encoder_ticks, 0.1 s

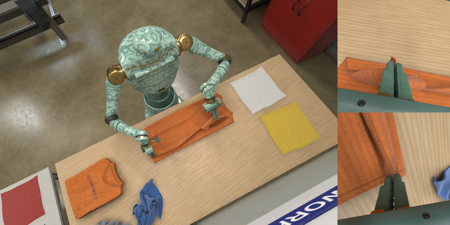R joints 38 36 -32 104 65 -106 -22, 556 -270 861, 44 -1 -90, 90 -1 44, 4. L joints 57 49 -56 122 59 -97 89, 553 222 964, 71 -1 -71, -2 -100 0, 3. Torso joints 308. Base. Camera 841 -152 2189, -36 8 -93, 45 89 -9
2484,2457,1688,3230,2789,842,1795,4,2697,2607,1413,3436,2714,947,3059,3,308,0,0,2048

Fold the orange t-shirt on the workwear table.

2451,2472,1694,3261,2737,895,1786,1,2655,2630,1407,3489,2649,958,3090,0,308,0,0,2048
